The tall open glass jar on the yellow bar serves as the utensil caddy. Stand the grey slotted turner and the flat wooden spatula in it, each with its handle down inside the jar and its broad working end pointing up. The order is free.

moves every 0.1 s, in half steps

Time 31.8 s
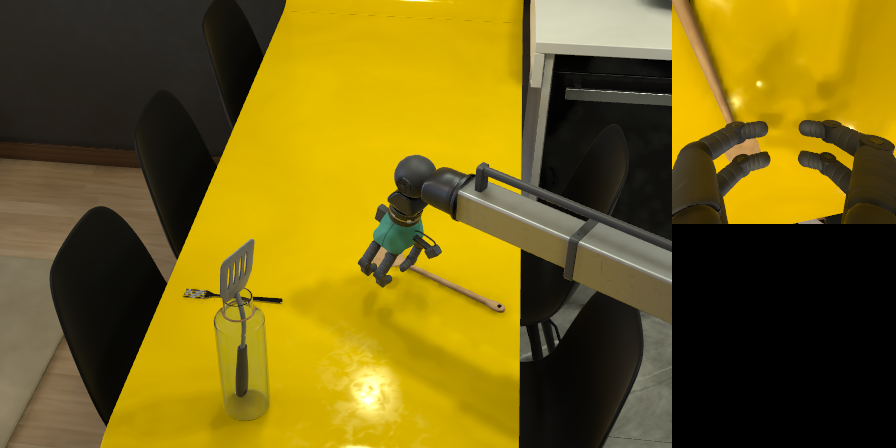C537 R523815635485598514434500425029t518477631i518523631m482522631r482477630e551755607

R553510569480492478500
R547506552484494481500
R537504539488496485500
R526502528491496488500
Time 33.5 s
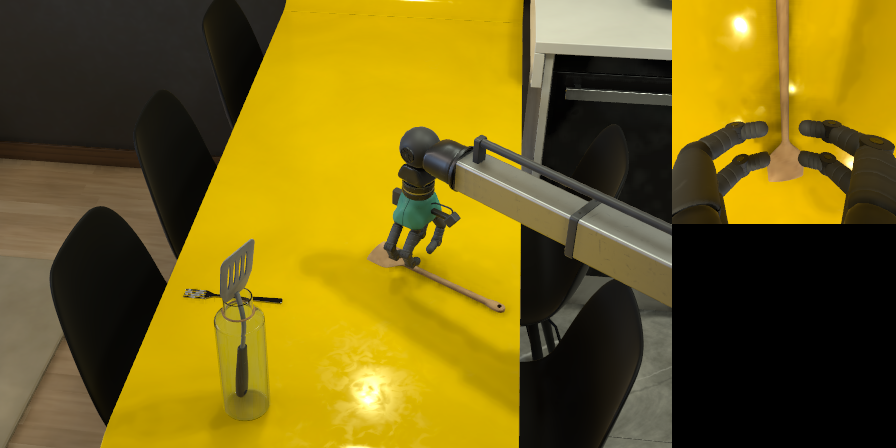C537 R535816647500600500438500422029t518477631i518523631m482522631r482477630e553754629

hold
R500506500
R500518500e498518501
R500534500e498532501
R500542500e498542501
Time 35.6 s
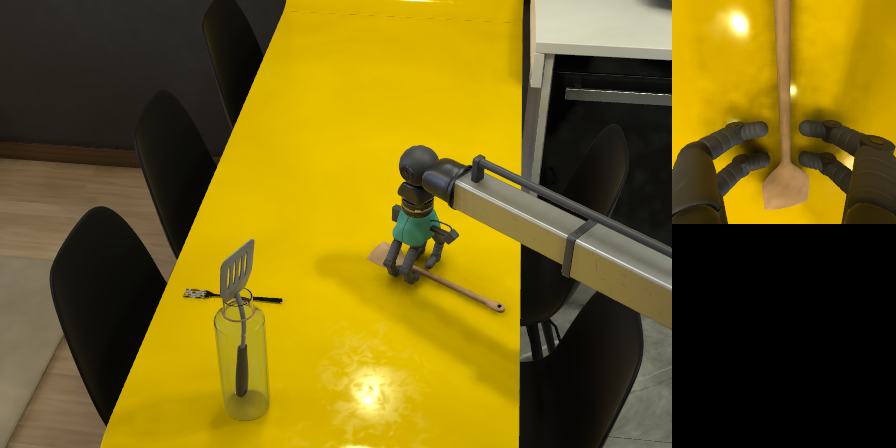C537 R535826646500600500438500422029t518477630i518523630m482523630r482477630e553764629

hold
hold
Rt500503500i500495500m500495500r500505500
Ri500496500m500495500r500505500
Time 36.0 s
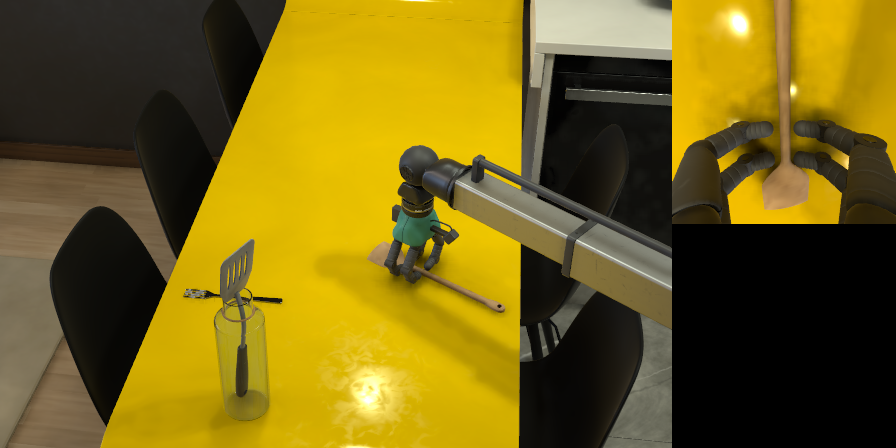C537 R535826646500600500438500422018t518483630i518517630m482517630r482483630e553764629

Rt500502500i500495500
Rt500503500i500495500m500495500r500505500
Rt500503500m500495500r500505500
Rt500504500i500496500m500495500r500505500
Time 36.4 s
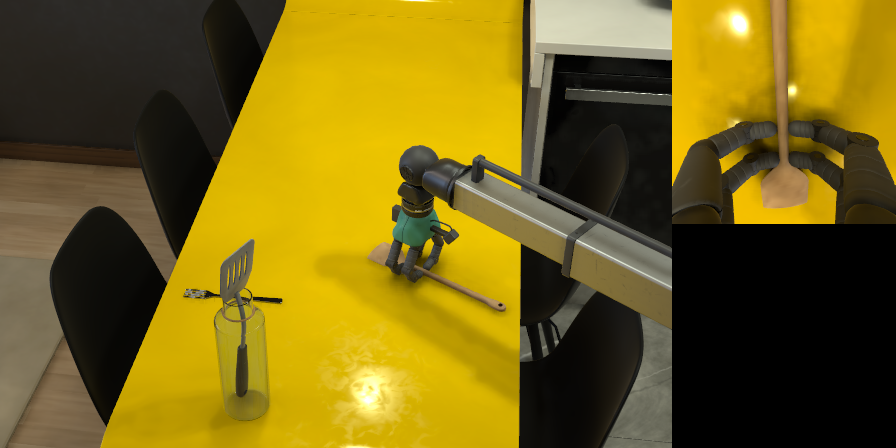C537 R535826646500600500438500422010t518486630i518512630m482512631r482488631e553764629

Rt500504500i500501500m500500501r500499500
Rt500501500i500501500m500501500r500499500
Rt500500499i500497498m500496498r500504498
Rt500502498i500492496m500493496r500508496
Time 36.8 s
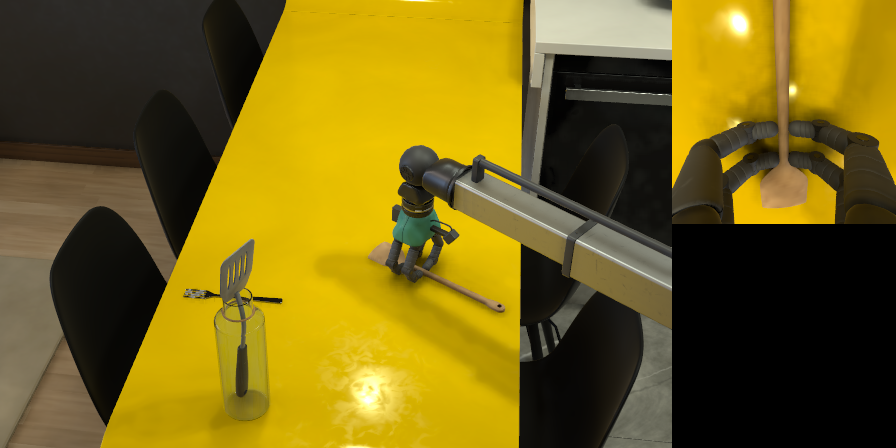C537 R535826646500600500438500422008t518487630i518512630m482511630r482488630e553764629

Rt500504497i500490495m500491495r500510495
Ri500492497
Rt500504498i500494497m500492496r500508496
hold
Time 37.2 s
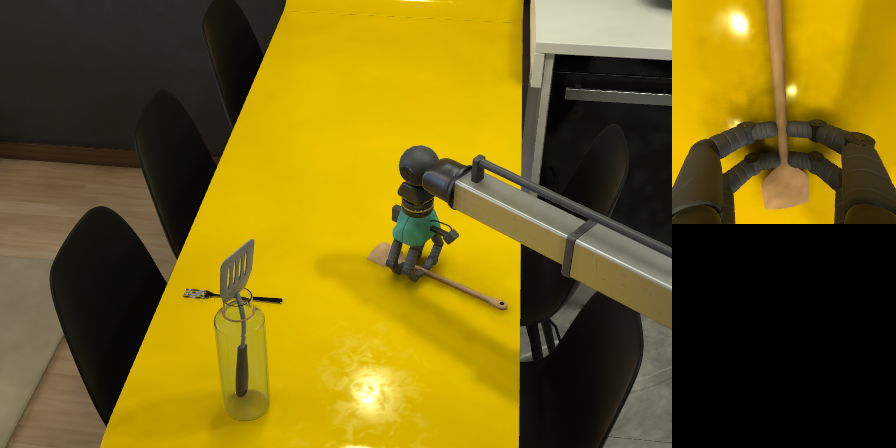C537 R535826646500600500438500422006t518488630i518510630m482511630r482489630e553764629

hold
R500498500
R500490500e500490500
R500478500e500478500
R500466500e500468500
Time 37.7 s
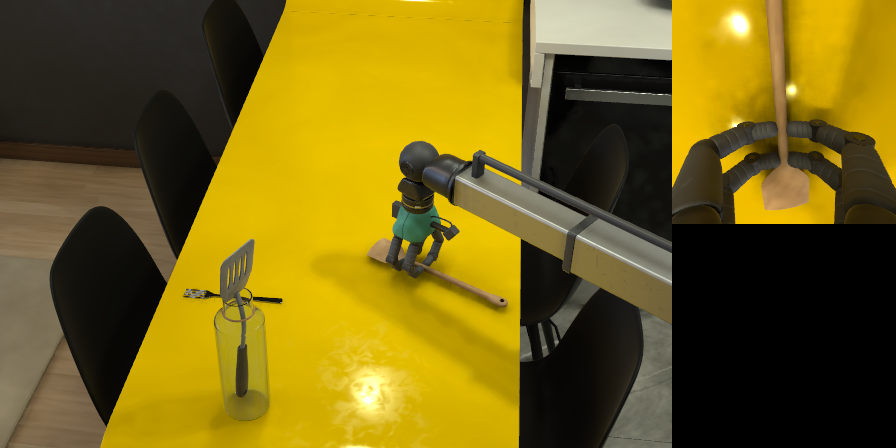C537 R535823646500600500438500422006t518488630i518510630m482511630r482489630e553762629

R500458500e500460500
R500450500e500456500
R500442500e500456500
R500444500e500456500
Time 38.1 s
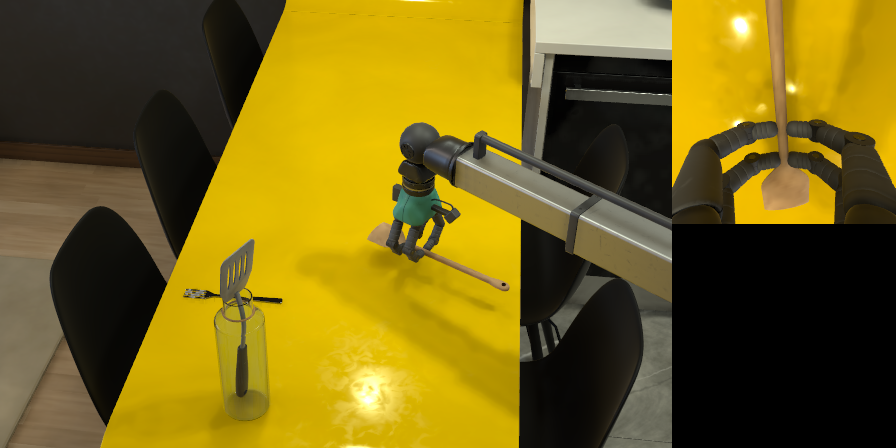C537 R535813647500600500438500422006t518488630i518510630m482511630r482489630e553752629

R500444500e500458500
R500444500e500458500
R500442500e500458500
R500444500e500458500
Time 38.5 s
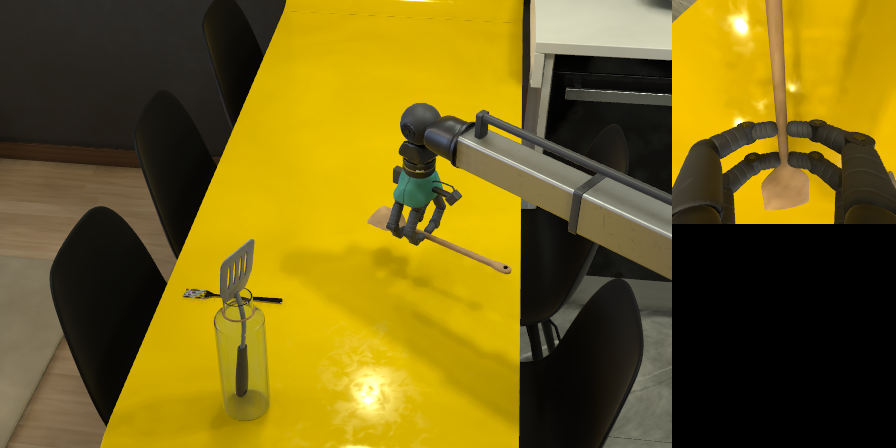C537 R535803647500600500438500422006t518488630i518510630m482511630r482489630e553742629

R500444500e500458500
R500442500e500458500
R500444500e500458500
R500444500e500458500
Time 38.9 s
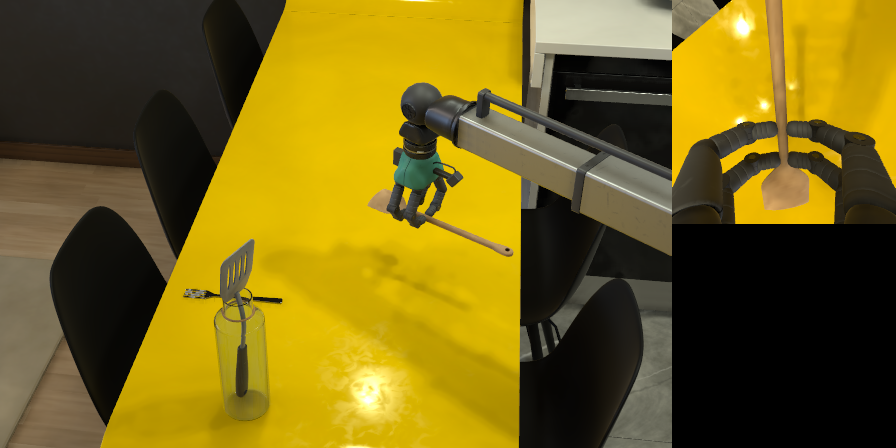C537 R535793647500600500438500422006t518488630i518510630m482511630r482489630e553732629

R500442500e500458500
R500442500e500458500
R500444500e500458500
R500446500e500458500
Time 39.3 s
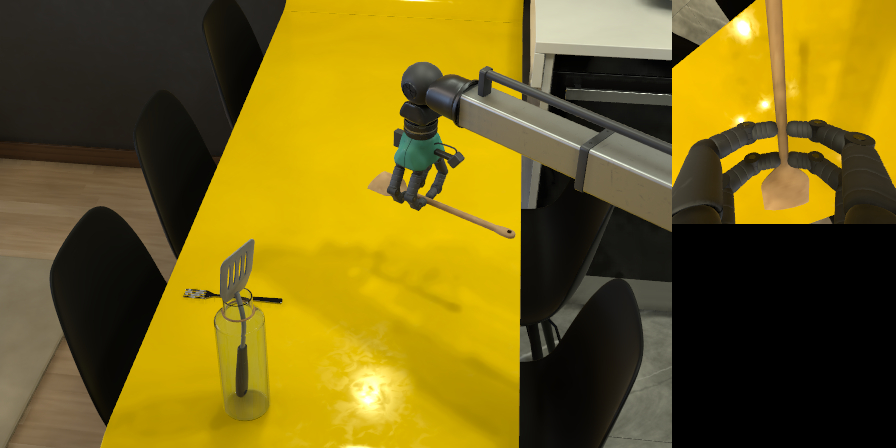C537 R535783647500600500438500422006t518488630i518510630m482511630r482489630e553722629

R500452500e500458500
R500464500e500464500
R500480500e500480500
hold
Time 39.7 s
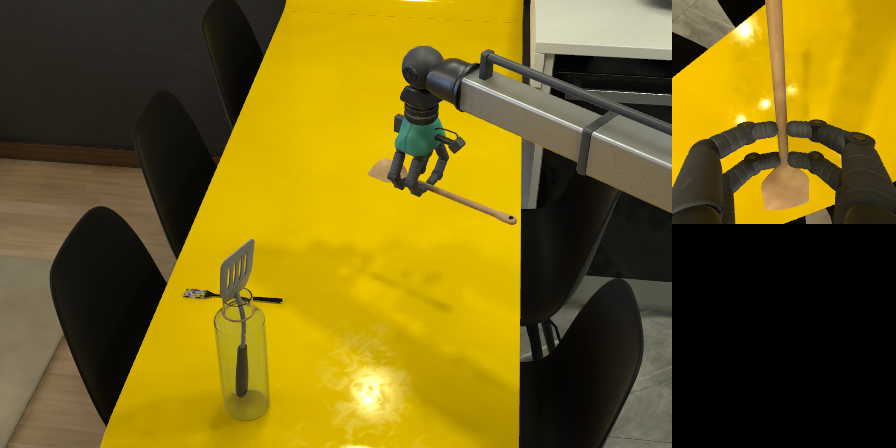C537 R535776647500600500438500422006t518488630i518510630m482511630r482489630e553715629

hold
R490500491505502502500
R477500481510502503500
R463498465516504507500
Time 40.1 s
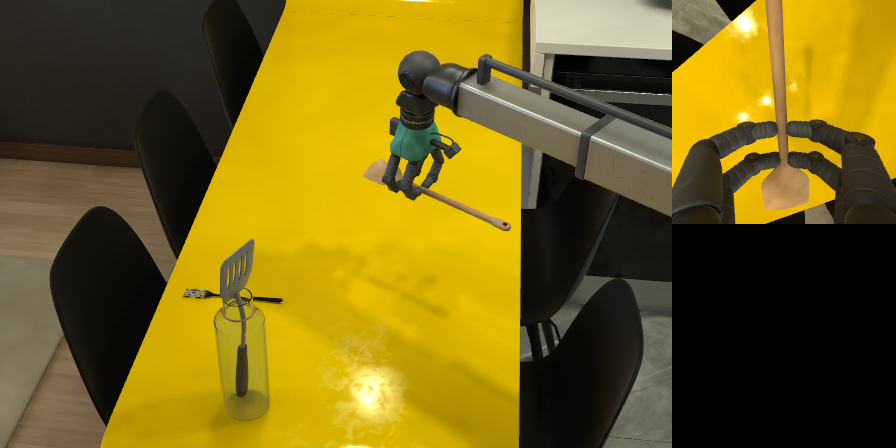C537 R531776644498600505437503422006t518488630i518510630m482511630r482489630e552715625

R450496455519506510500
R440492440525506514500
R432486432530508516500
R434480427531508518500
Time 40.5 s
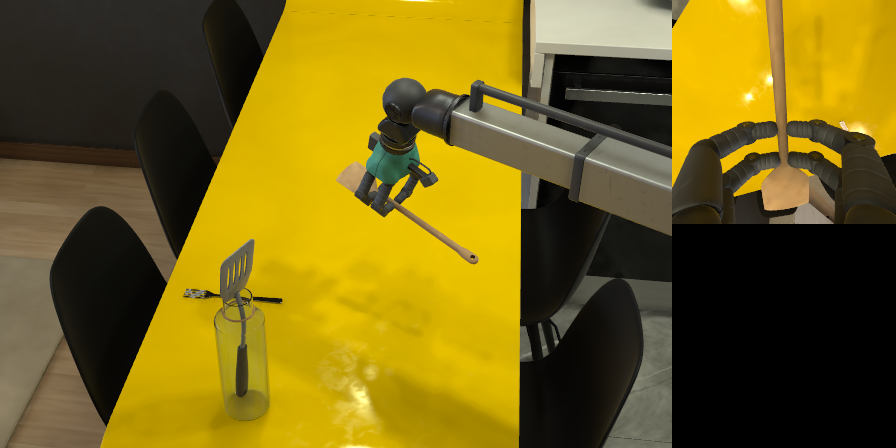C537 R518774631488596525432511428006t518488630i518510630m482511630r482489630e546715603

R436476426530508520500
R442472424530506520500
R445468421529506523500
R449464421527504524500
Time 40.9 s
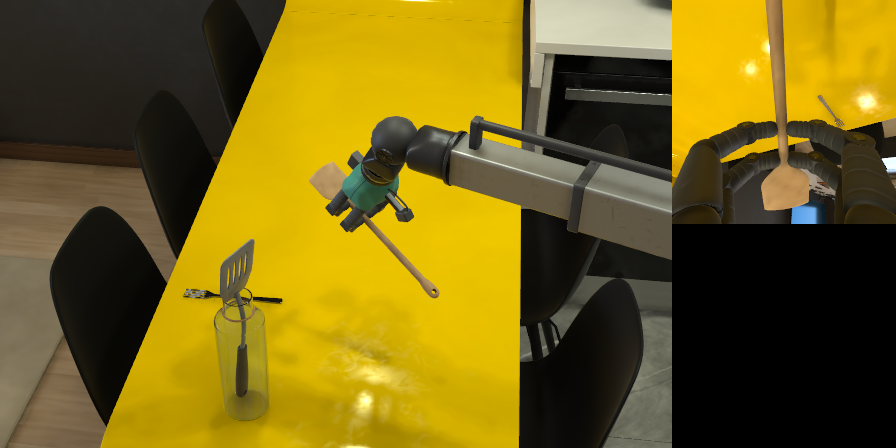C537 R504767614475585546426514434006t518488630i518510630m482511630r482489630e542715576

R452460422527504524500
R456454423527502526500
R458452422526500526500
R463448422524500527500
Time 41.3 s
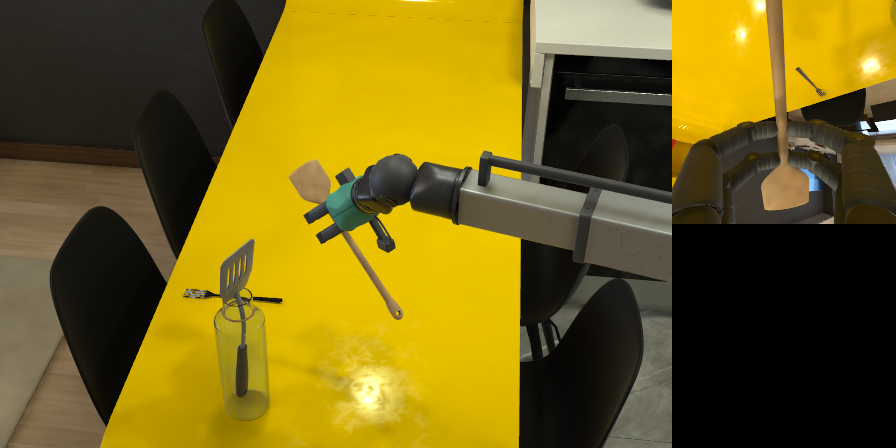C537 R495757597460568562423512438006t518488630i518510630m482511630r482489630e542715552

R465446423524500529500
R468442425523498530500
R469440426522496528500
R470438426522494528500
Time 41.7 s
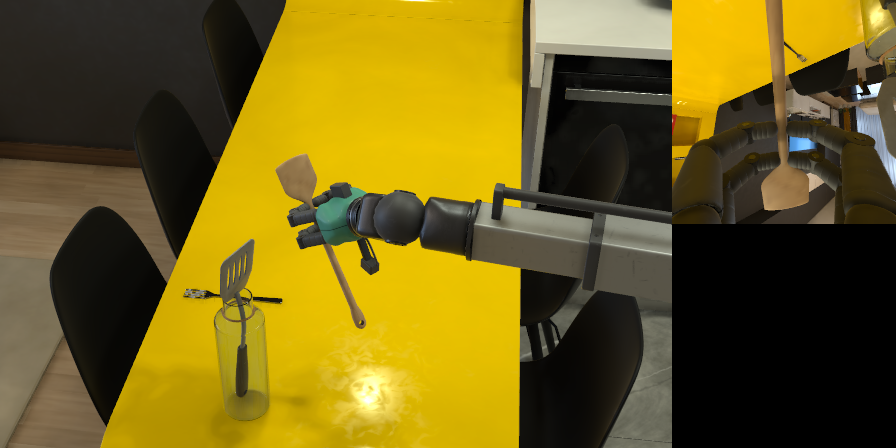C537 R487743580447546571422506438006t518488630i518510630m482511630r482489630e544715532

R470436426522494528500
R471432428522492528500
R470432430522490528500
R471430432522490528500
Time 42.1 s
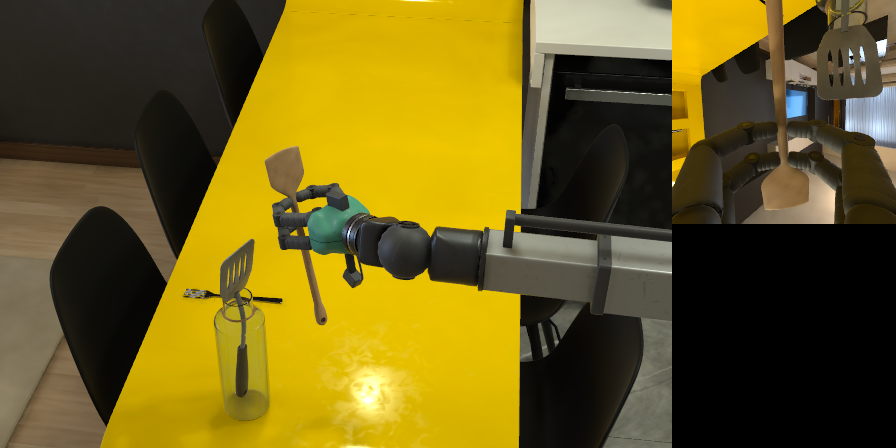C537 R480728564435522573426500433006t518488630i518510630m482511630r482489630e545715516

R471430432522488528500
R472438440520488524500
R473446453517490521500
R467456470513490516500
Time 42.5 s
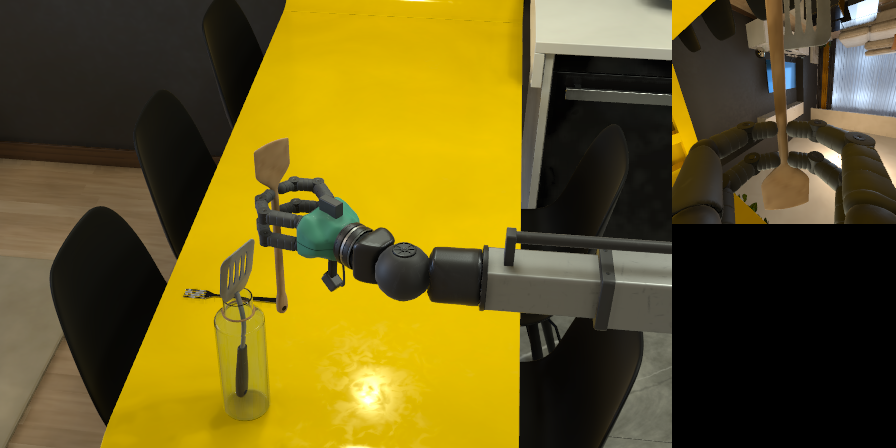C537 R474715552427500568432497427006t518488630i518510630m482511630r482489630e544715507

R463466489511492513500
R465478505507496508500
R468490513
R476496516501500502500
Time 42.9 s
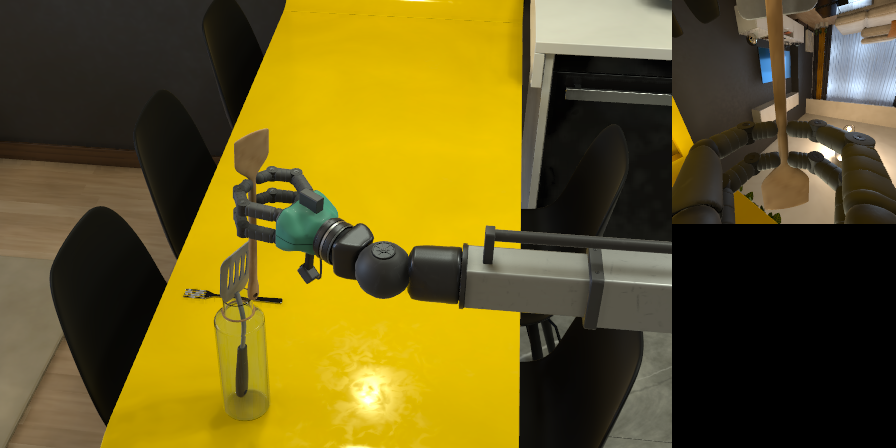C537 R466711553425494566434496425006t518488630i518510630m482511630r482489630e538715508

R483498516
R489498511
R493500505
R496500501
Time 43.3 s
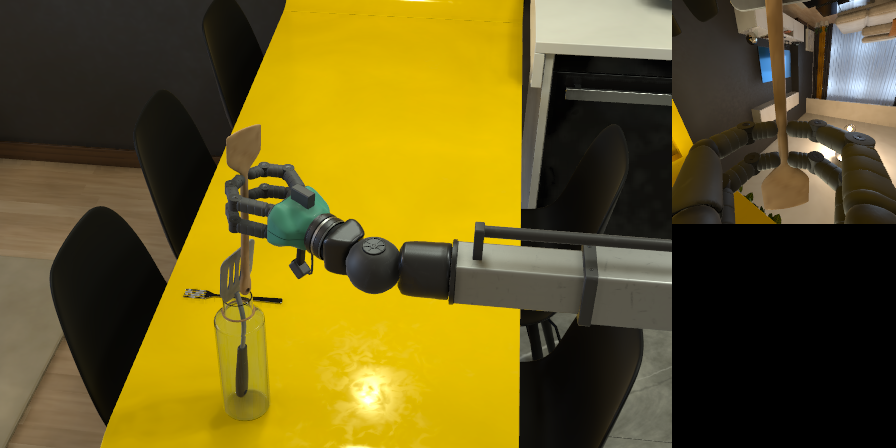C537 R464711555425493566434496425006t518488630i518510630m482511630r482489630e535715510

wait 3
R500500500
R498500501
R495500504
R493500505500498500500
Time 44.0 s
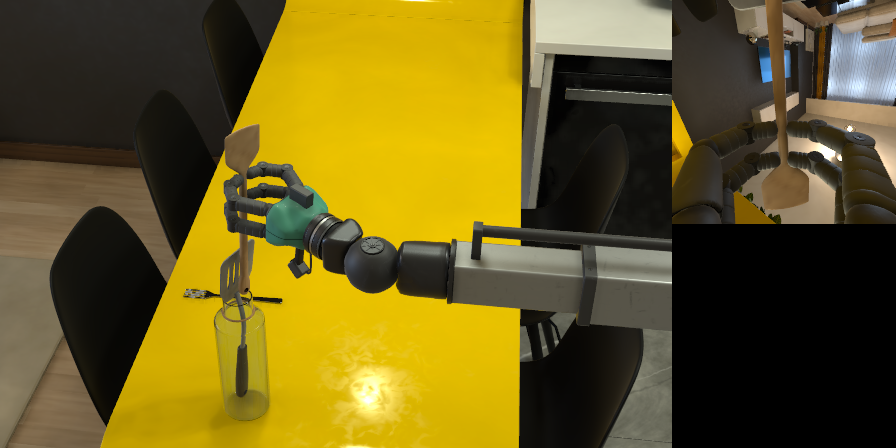C537 R463711555425493566434496425006t518488630i518510630m482511630r482489630e534715510

R494498507
R494498507
R493500505500498500500
R491500506
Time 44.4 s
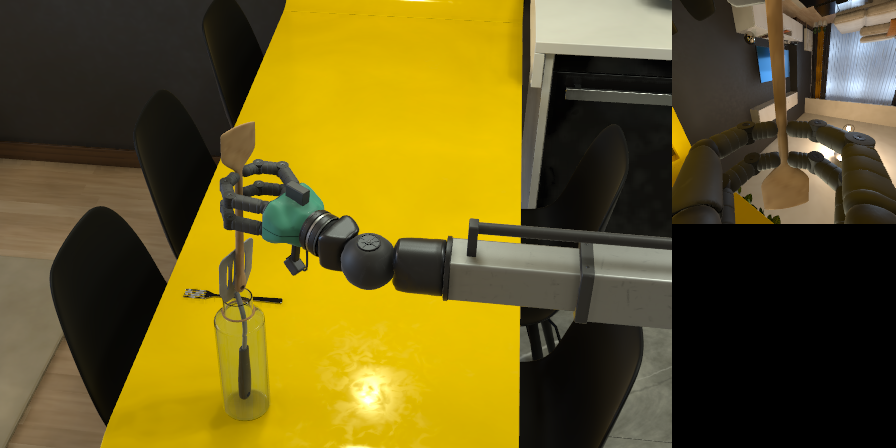C537 R462711556424493565435496424006t518488630i518510630m482511630r482489630e533715512

R492498507
R492498507
R494498507500498500500
R494498507
